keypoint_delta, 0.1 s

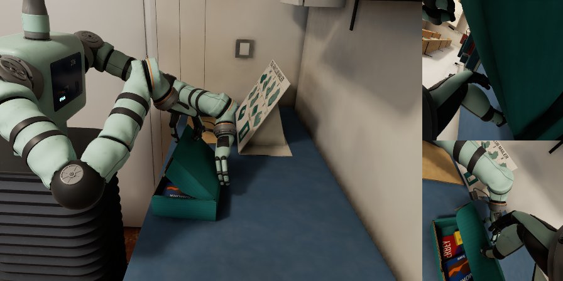R -60 352 774, 0 100 0, 91 0 40, 35, tips 11 16 104, 18 64 105, 4 64 106. L 52 475 782, 19 97 -12, 13 9 99, 70, tips 13 2 104, 18 -80 105, 3 -81 105. Base. Camera 1382, 1 42 91, 100 -2 0

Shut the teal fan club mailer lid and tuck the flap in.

R504501499515499507487499495t497512498i500500500m500500500 L498501500502500504498499495i504500500m500500500
